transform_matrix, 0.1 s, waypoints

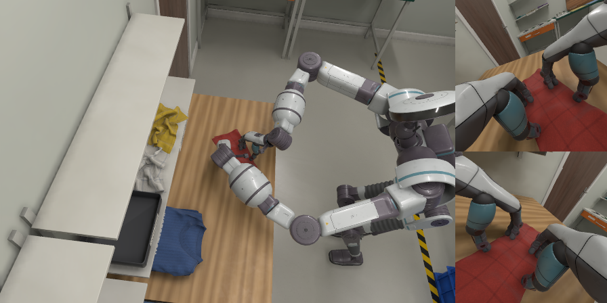R 766 -84 803, 17 7 -98, 66 -75 6, 55, tips 21 21 153, 30 96 154, 6 96 155. L 861 -32 804, -14 -10 -99, -30 95 -5, 55, tips 21 -20 153, 30 -96 155, 5 -96 155. Base. Camera 852 932 2194, 1 -59 -81, -99 -10 7
right matrix: 0.730 0.663 0.166 0.766 0.661 -0.746 0.074 -0.084 0.173 0.056 -0.983 0.803; gripper: 0.055; thumb: 0.021 0.021 0.153; index: 0.030 0.096 0.154; middle: 0.006 0.096 0.155
left matrix: -0.943 -0.301 -0.139 0.861 -0.289 0.952 -0.101 -0.032 0.163 -0.055 -0.985 0.804; gripper: 0.055; thumb: 0.021 -0.020 0.153; index: 0.030 -0.096 0.155; middle: 0.005 -0.096 0.155
base: 0.000 0.000 0.000

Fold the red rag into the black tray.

right matrix: 0.730 0.662 0.170 0.767 0.661 -0.747 0.066 -0.083 0.171 0.064 -0.983 0.797; gripper: 0.057; thumb: 0.022 0.019 0.154
left matrix: -0.943 -0.302 -0.141 0.862 -0.289 0.952 -0.105 -0.032 0.166 -0.059 -0.984 0.800; gripper: 0.056; thumb: 0.021 -0.021 0.153; index: 0.030 -0.095 0.155; middle: 0.005 -0.095 0.155
